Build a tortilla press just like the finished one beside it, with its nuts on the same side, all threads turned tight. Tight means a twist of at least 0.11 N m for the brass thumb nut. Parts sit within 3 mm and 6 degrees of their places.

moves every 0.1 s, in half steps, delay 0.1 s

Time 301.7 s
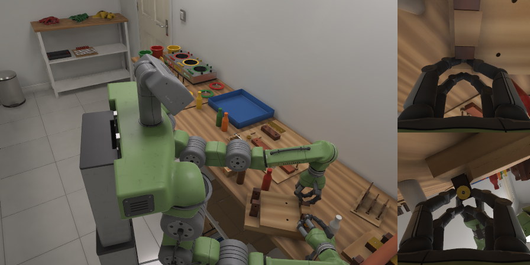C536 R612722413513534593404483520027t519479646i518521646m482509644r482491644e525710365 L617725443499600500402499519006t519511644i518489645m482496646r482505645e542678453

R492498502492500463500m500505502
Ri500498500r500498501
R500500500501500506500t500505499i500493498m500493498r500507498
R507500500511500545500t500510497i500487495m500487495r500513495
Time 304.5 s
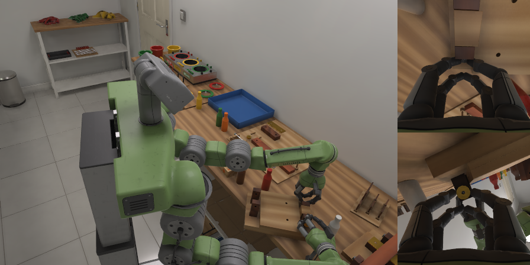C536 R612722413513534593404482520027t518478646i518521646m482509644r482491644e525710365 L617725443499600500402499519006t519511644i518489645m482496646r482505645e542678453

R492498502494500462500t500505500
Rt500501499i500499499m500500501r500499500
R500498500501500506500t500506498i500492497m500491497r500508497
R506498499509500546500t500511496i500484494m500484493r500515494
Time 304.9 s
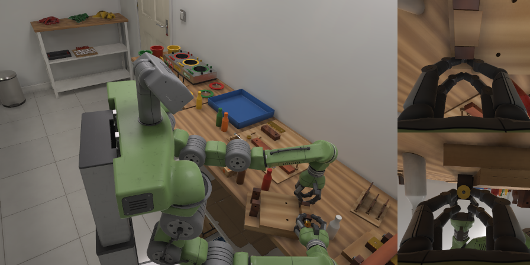C536 R611722413522534592402507520023t518481647i518520646m482515647r482486646e522712366 L617725443499600500402499519006t519511644i518489645m482496646r482505645e542678453

R513500499517500583500t500514495i500480492m500481491r500518492
R517504497521500602500m500488494
R515506498520500600500t500514495i500480492m500489495r500512495
R509504499513500569500m500489495
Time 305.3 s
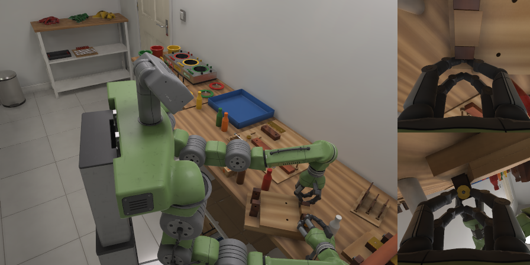C536 R614723412502529596416449517020t518483646i518518646m482505643r482494643e537703363 L617725443499600500402499519006t519511644i518489645m482496646r482505645e542678453

R502500499506500534500
hold
hold
R497498502t501513495i500481493m500489495r500510495
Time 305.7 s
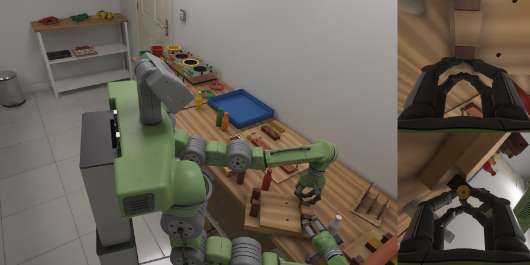C536 R614723412495524597431429514020t518482646i518518646m482506643r482495643e541701363 L617725443499600500402499519006t519511644i518489645m482496646r482505645e542678453

R497498502500500500500
Rt500509497i500487496m500492497r500507497
Rt500503499i500495499m500497499r500502499
R497496502498500492500t499500500i500501500m500501500r500499500
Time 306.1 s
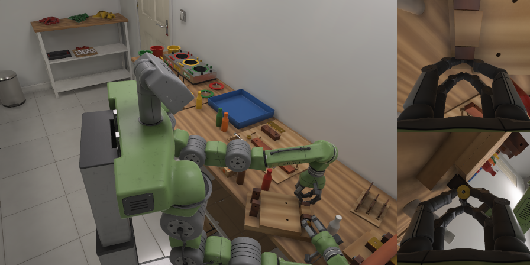C536 R614724412495524597431429514020t518482647i518518646m482506644r482494644e541701363 L617725443499600500402499519006t519511644i518489645m482496646r482505645e542678453

R490492503491500457500t500499500r500499500
R482490506484500419500t500499500i500502500m500502500r500499500
R477490504480500400500t500498500i500502500m500502500r500498500
R477492504480500400500t500502499i500499499m500505502r500495502
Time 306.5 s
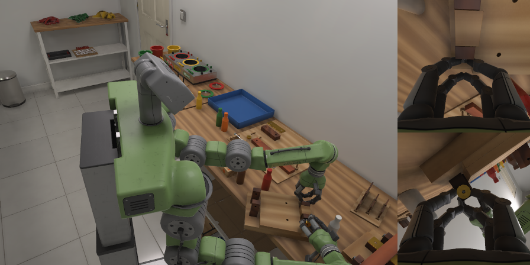C536 R613723413507532595409463519025t518480647i518521647m482508644r482492644e529708364 L617725443499600500402499519006t519511644i518489645m482496646r482505645e542678453

R483496503486500429500t500508498i500491498m500499500r500501500
R490498503492500463500t500513496i500484495m500489496r500511496
Rt500515494i500480492m500483492r500517492
R500500500501500506500m500486494r500514494
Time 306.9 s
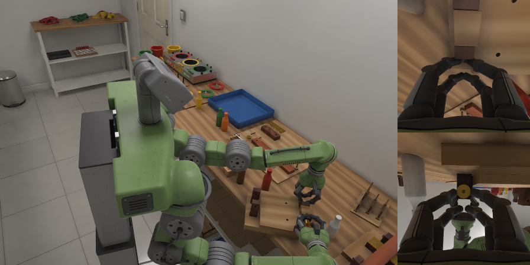C536 R611722413522534591402508520020t518483646i518519646m482506644r482494643e521713366 L617725443499600500402499519006t519511644i518489645m482496646r482505645e542678453

R507502500511500545500i500480492
R515504498518500585500
R517506497522500603500m500487494 Lt500463474i500552445
R515508498520500600500t500510497i500485495m500490496r500510496
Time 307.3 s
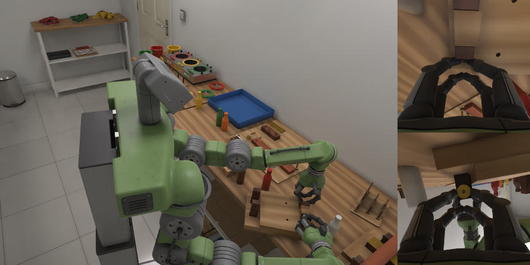C536 R613722413508532595408466519020t518483646i518518646m482506644r482495644e533706364 L617725443499600500402499519006t519511644i518489645m482496646r482505645e542678453

R509506499512498567500t500503499i500495499m500497499r500503499
Rt500499500i500501500m500501500r500499500
R490494503493500469500t500498500m500501500
R481490504485502420500t500498500i500501500m500502500r500498500
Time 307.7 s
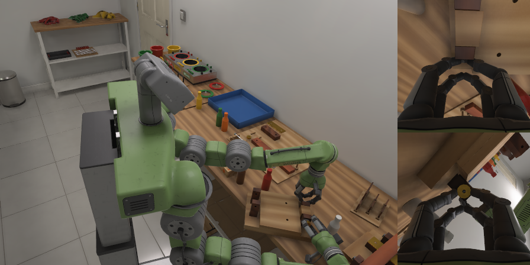C536 R614723412496525597427433515023t518482646i518520646m482507644r482493645e538704363 L617725443499600500402499519006t518512645i518489644m482496646r482505645e542678453

R475490505478502397500t500498500i500501500m500502500r500498500
R477490504479500398500t501503500m500508502r500492502e419542513 Lt500462473i500551447
R486494504486500429500t501503499i500496499m500503501r500497501e447526508
R492498502492500463500t501509497i500488496m500491497r500509497
